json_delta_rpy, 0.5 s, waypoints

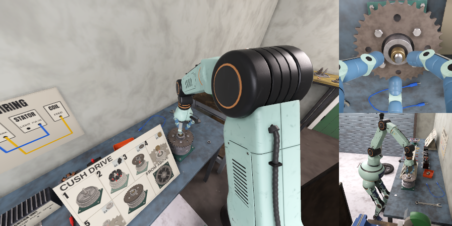R 454 -118 1031, 1 0 -100, 27 96 0, 33, tips 0 -25 146, 21 12 147, -21 12 147. Base. Camera 49 171 1534, 69 -36 -62, -46 -89 0

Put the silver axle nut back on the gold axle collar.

{"arm": {"position": {"x": -40.4, "y": -151.6, "z": 4.0}, "rotation": {"roll": 0.1, "pitch": -0.1, "yaw": -11.3}, "thumb": {"thumb_x": 0.0, "thumb_y": -0.1, "thumb_z": 0.0}, "index": {"index_x": -0.1, "index_y": -0.2, "index_z": 0.0}, "middle": {"middle_x": 0.1, "middle_y": -0.1, "middle_z": 0.0}}, "base": {"forward": -0.2, "left": 0.1, "turn_left": 0.0}}
